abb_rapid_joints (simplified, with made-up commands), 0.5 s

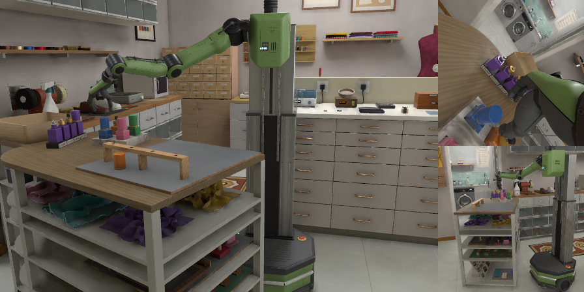R joints 35 53 52 -91 47, 400 -704 1046, -35 -1 -94, 4 -100 0, 56, tips 15 12 124, 23 83 125, 6 83 126, -10 40 66. Torso joints 825. Base. Camera 1892 133 1260, -95 -20 -24, -20 98 -2
MoveAbsJ [35.2,52.6,51.6,-91.5,47.3], v10, fine, tool0;
g_MoveTo 56.1;
Set_thumb [14.8,11.5,124.4];
Set_index [23.3,82.5,125.4];
Set_middle [6.1,82.7,125.6];
Set_ring [-9.9,40.2,65.8];
Set_torso [825.4];
Set_base [0.0,0.0,0.0];

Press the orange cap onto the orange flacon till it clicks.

MoveAbsJ [35.3,52.4,51.7,-91.6,47.4], v200, fine, tool0;
g_MoveTo 56.2;
Set_thumb [14.9,11.5,124.4];
Set_index [23.3,82.7,125.4];
Set_middle [6.0,82.8,125.5];
Set_ring [-9.9,40.2,65.9];
Set_base [0.0,0.0,6.7];
